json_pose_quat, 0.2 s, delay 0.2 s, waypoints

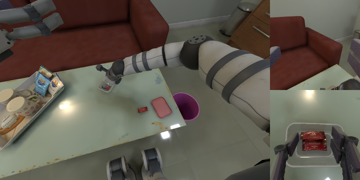R 542 66 48, 38 41 -83, 80 -60 7, 62. L 483 137 456, 84 -54 -7, -54 -84 2, 120. Camera 164 -16 562, 48 -12 -87, -25 -97 0
{"right": {"position": [0.542, 0.066, 0.048], "rotation": [0.099, -0.853, -0.435, -0.272], "gripper": 0.062}, "left": {"position": [0.483, 0.137, 0.456], "rotation": [0.197, 0.704, -0.198, 0.653], "gripper": 0.120}}

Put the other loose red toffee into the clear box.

{"right": {"position": [0.513, 0.043, 0.087], "rotation": [0.078, -0.885, -0.376, -0.263], "gripper": 0.071}, "left": {"position": [0.483, 0.137, 0.455]}}
